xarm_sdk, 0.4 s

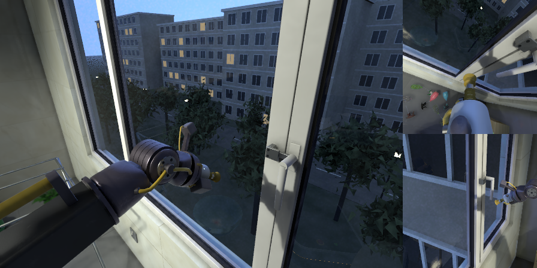R 698 523 1226, 67 48 -57, 74 -35 57, 40. Camera 610 103 1524, 12 91 -40, 99 -13 -2
arm.set_servo_cartesian([698.2, 523.0, 1225.5, 135.0, -36.1, 95.4])
arm.set_gripper_position(850)

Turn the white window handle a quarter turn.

arm.set_servo_cartesian([749.1, 475.2, 1197.8, 115.1, -40.5, 109.2])
